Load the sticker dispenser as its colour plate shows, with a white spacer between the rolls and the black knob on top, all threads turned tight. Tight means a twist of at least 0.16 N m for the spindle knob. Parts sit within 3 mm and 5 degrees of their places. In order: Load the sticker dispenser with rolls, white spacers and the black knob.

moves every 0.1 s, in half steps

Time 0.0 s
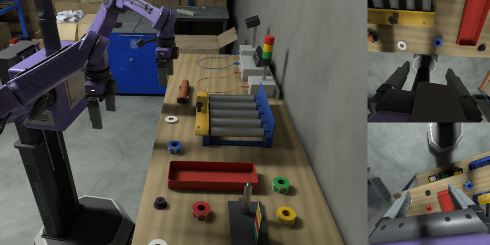C532 R440627458500600500518500598094e373604419 L483627529500600500482500402094e430569595

hold
B503500505
B509500517
B519501535
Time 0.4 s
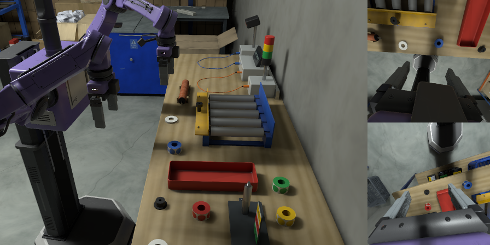C532 R443627459501600500516500599094e376604419 L484627532500600500484500401094e431569595

R509502503 L507502503 B528501552
L511504506 B535502565
L509504507 B539502571
B540503575
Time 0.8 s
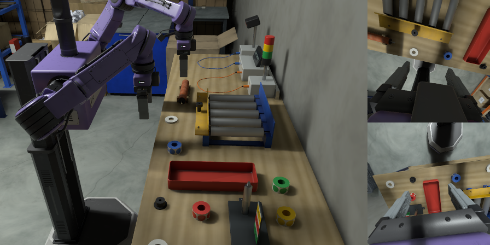C532 R474627474500600500498500600094e410604421 L501628553500600500502500400094e435569605

R499498504 B538503571
R496498503 B534502564
B527501549
R496498499 B519501533
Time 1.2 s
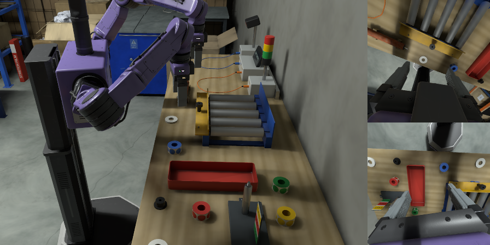C532 R498627493500600500481500598094e446604431 L512628575500600500518500402094e438569616

R493498495 L495498495 B509500517
hold
R491498493
hold
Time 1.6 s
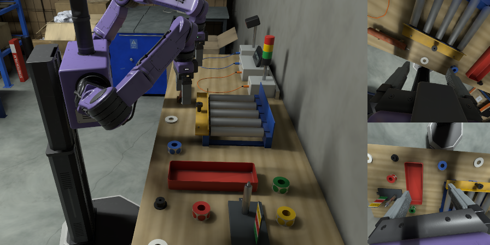C532 R499627494500600500480500598094e452604433 L511627576500600500520500402094e439569617

L502500500
hold
R502500502
hold
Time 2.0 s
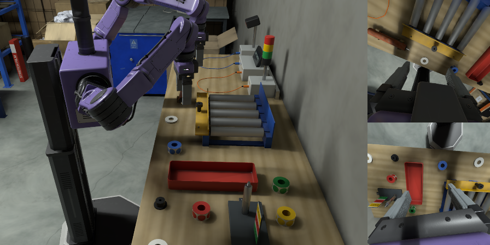C532 R499627494500600500480500598094e451604432 L512628576500600500520500402094e439569617

hold
R519516491499484504500
R544534483498466511482
R578560467493442517500
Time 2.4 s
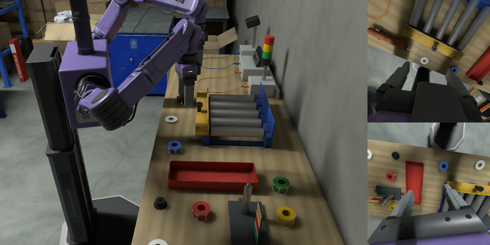C532 R502630493497600499471500596076e452604433 L512627576500600500520500402094e439569617

R604580455489424522500
R623592446486412525500
R632600440482406525500e583526548
R636602440477402522500
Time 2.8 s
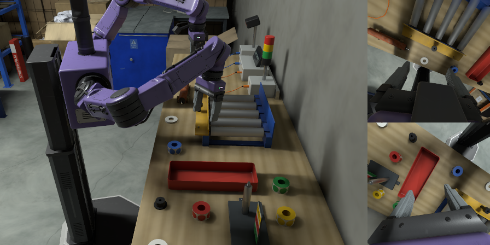C532 R520643485487598489433500574076e462606438 L512627576500600500520500402094e439569617

R638602437475400518500
R640602437472400515500e578548558
R642600437471400511500e574562557
R644600438469400507500
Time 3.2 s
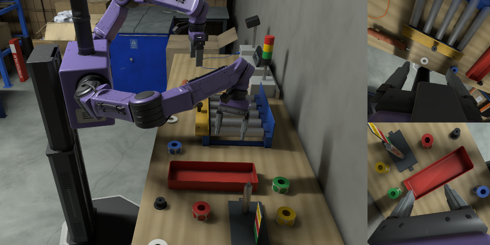C532 R541658475489594469405500532076e475613447 L512627576500600500520500402094e439569617

R646600438468400503500
R648600440467400499500
R650600440467400495500
R653596441468400489500
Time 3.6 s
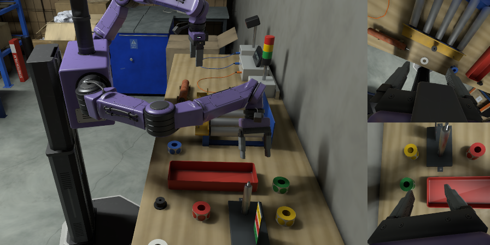C532 R563673466508588454402499482076e482624454 L512628576500600500520500402094e439569617

R649592446468402487500
R632578455473414484500
R606560465477430485500e501538508
R570538479486454488500
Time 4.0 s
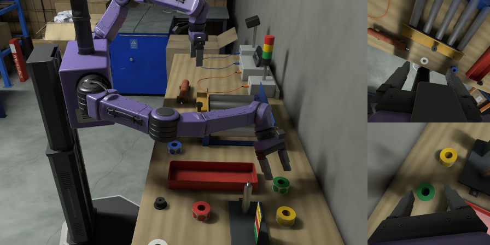C532 R582685459533581451418499443076e485632458 L512627576500600500520500402094e439569617

hold
hold
R506500501
hold
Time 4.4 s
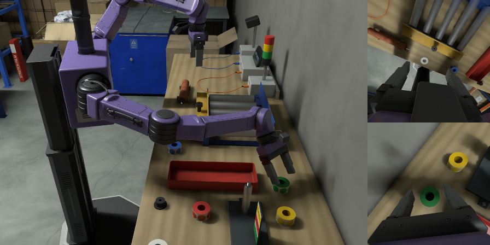C532 R585687458539579452423500437076e485634458 L512627576500600500520500402094e439568617

hold
R502522502
R503544504
R503558504
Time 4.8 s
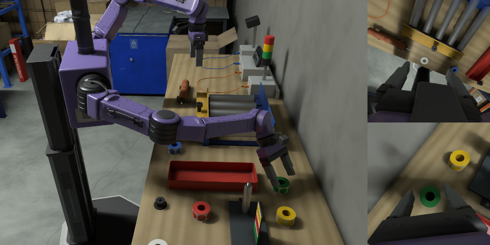C532 R585690459539579452423500437076e485635458 L512627576500600500520500402094e439568617

R502556502
R502540502
R500522500
hold
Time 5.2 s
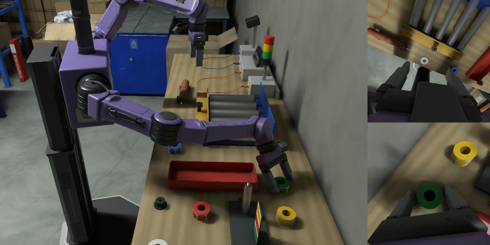C532 R586696459539579452423500437076e486637460 L512627576500600500520500402094e439568617

R498502500500500500460
R498500500500500500460
R500500500500500500460
R500500500500500500490
R500500500500500500490
R500500500500500500490
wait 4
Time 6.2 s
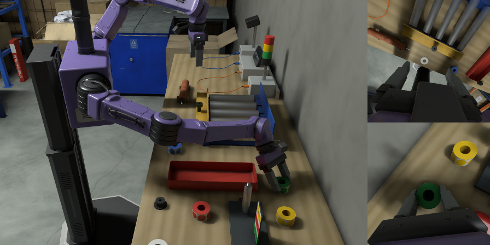C532 R585696459539579452423500437055e485637460 L512627576500600500520500402094e439568617

R498472498
R491444493e490484477
R470408474e469470444
R446386454e449466419
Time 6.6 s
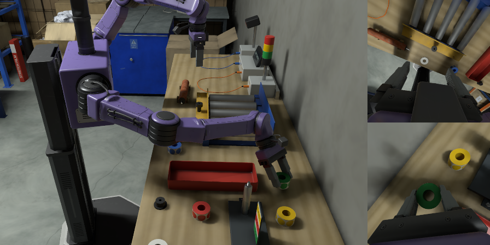C532 R584689457539579452423500436055e484635457 L512628576500600500520500402094e439569617

R423376435
R411376423
R404380416
R399386413
